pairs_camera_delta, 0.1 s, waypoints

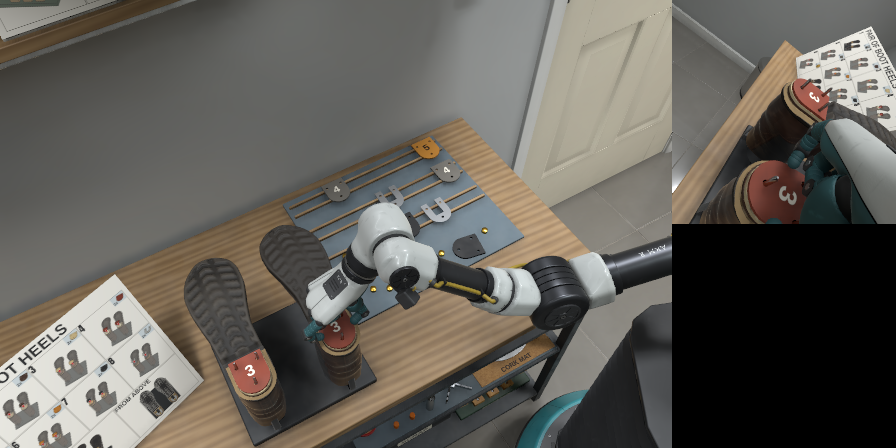R 3 182 1035, 8 60 79, -89 40 -21, 32, tips 15 15 111, 15 79 112, 6 45 64, -10 43 56, -22 42 51. Base. Camera 1956, -7 -59 -81

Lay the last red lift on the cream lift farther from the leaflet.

position x=+0 y=-1 z=-1 rotation rx=-0.1 ry=+0.3 rz=-0.2 grip=-15 thumb thumb_x=+0 thumb_y=+4 thumb_z=-1 index index_x=+1 index_y=-4 index_z=-1 middle middle_x=+0 middle_y=+0 middle_z=+0 ring ring_x=+0 ring_y=+0 ring_z=+1 little little_x=+0 little_y=+0 little_z=+1 | base forward=+0 left=+0 turn_left=+0.0
